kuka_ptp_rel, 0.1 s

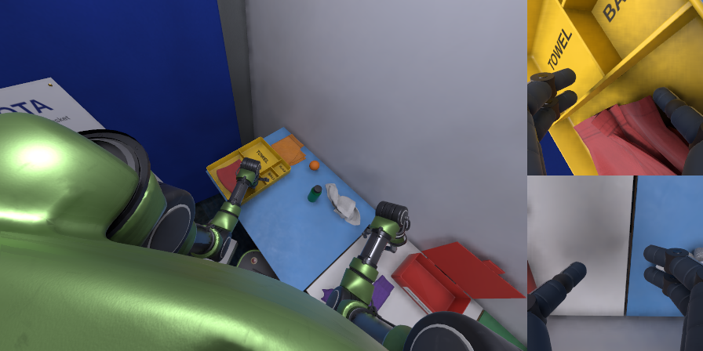R joints 11 -2 104 -41 -106 -89, 417 -359 122, 0 0 -100, 38 92 0, 55, tips 0 -37 145, 12 35 146, -12 36 146. L joints 5 -1 91 0 -92 7, 531 273 54, 60 14 -79, -77 -17 -61, 74, tips 0 46 145, 12 -45 146, -12 -44 147. Torso joints 725. Base. Camera 93 27 933, 45 21 -87, 42 -91 0

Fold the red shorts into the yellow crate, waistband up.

R: GRIP(55.3)
L: PTP_REL {A1 0.08, A2 -0.42, A3 1.41, A4 0.00, A5 -0.99, A6 -0.08}
L: GRIP(74.3)
